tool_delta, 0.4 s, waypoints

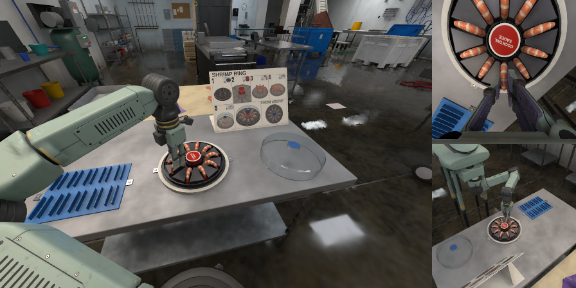R -137 381 381, 0 100 0, 75 0 -66, 12. Base. Camera 1313, 0 63 78, 100 0 0

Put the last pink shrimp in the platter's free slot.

R499499507500500500495 B500500500
